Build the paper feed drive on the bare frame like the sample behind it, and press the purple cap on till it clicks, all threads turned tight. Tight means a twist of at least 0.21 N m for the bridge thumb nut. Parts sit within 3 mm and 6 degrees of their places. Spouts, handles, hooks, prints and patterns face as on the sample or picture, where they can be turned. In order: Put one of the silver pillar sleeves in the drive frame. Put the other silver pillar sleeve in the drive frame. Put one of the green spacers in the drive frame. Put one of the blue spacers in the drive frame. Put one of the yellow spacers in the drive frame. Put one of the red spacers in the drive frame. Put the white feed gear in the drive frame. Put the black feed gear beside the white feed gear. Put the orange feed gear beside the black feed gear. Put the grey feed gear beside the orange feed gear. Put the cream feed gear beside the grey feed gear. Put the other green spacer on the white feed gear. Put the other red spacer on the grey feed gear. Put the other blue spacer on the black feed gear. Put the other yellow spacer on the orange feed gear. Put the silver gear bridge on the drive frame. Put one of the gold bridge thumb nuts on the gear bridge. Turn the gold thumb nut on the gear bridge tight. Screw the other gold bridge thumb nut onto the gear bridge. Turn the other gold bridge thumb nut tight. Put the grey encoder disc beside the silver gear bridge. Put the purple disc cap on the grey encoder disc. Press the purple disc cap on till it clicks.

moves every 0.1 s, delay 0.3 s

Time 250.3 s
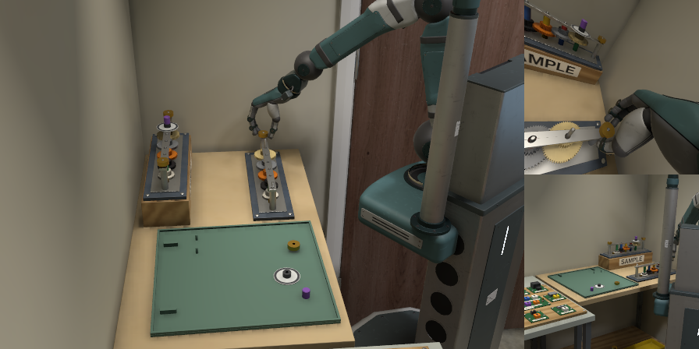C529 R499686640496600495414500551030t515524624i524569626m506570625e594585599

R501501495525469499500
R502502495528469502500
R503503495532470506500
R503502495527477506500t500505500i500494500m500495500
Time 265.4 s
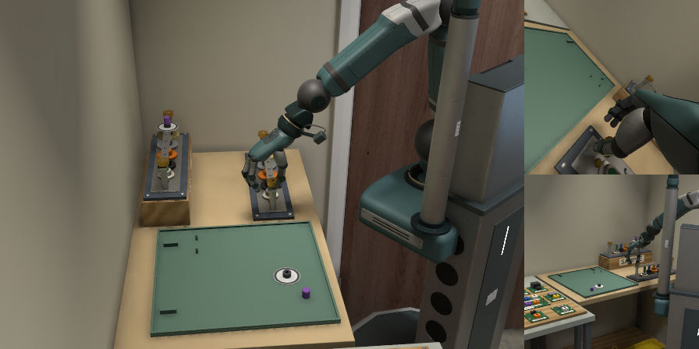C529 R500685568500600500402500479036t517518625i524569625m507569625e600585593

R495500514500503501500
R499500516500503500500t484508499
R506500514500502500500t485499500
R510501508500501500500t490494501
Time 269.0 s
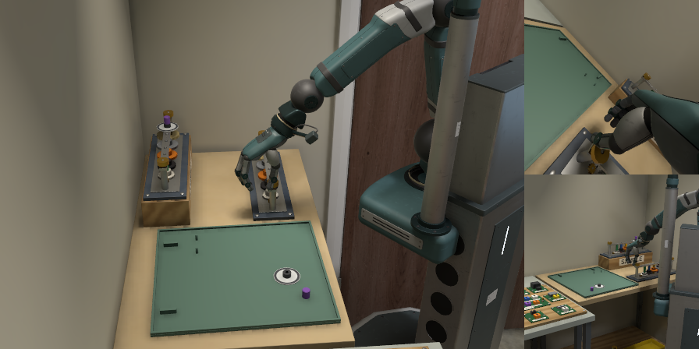C529 R496685571500600500401500483025t527528624i524569625m507569625e597585592

R512502503t490489502
R512501498500499500500t494486502
R511501493500497500500t499486502
R509501491500497500500t503487502
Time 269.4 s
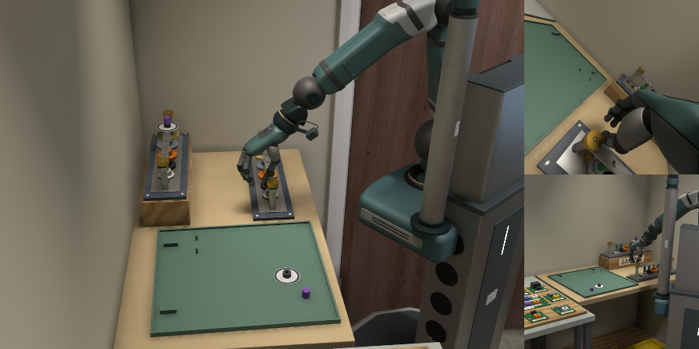C529 R498685575500600500401500487018t513536622i524569625m507569625e599585593

R510500494500498500500t507491502
R511499498t509496502
R507499500t506502501
Rt503505500
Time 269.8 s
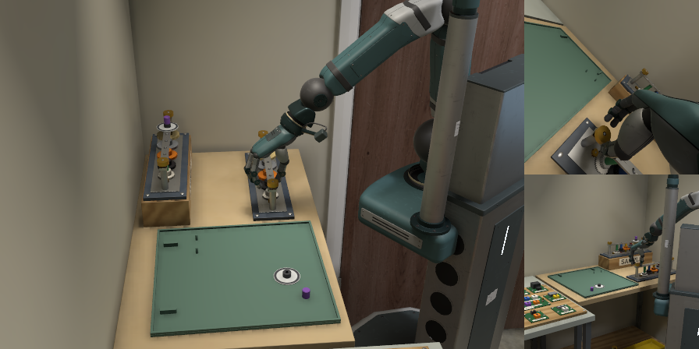C529 R502685573500600500401500483034t507520624i524569625m507569625e602585594

R500500500t501506499
hold
R499500499
R494500493500498500500
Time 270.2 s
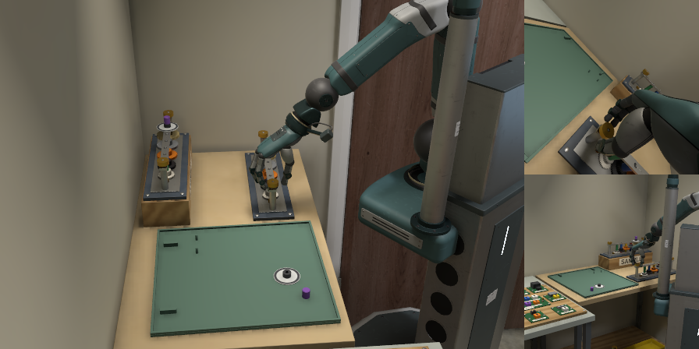C529 R505685573500600500401500483033t515521625i524569625m507569625e605585594

R489501488500497500500
R488500488
R488500491500499500500t501505500
R488500496t500508499
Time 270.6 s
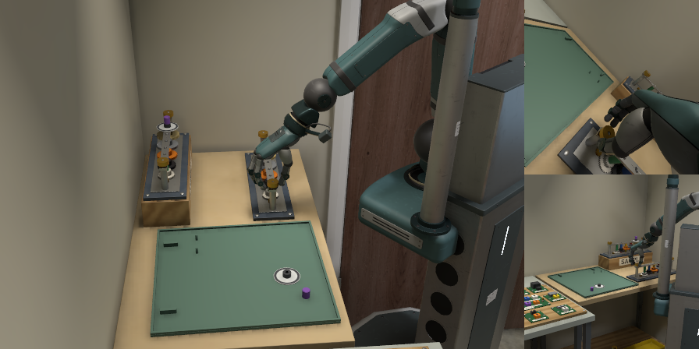C529 R503685571500600500402500481032t514522624i524569625m507569625e604585594

R487501501t499510499
R489500507500502501500t496511499
R491500511500503500500t494510499
R495500514500503500500t490510498
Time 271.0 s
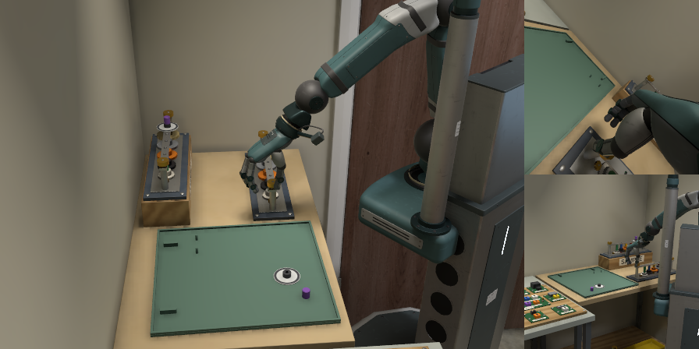C529 R499685568501600500402501480036t518518625i524569625m507569625e599585593

R499500516500503501500t485508499
R507501513500502501500t486499499
R511501508500501500500t490495501
R512501503t494492501
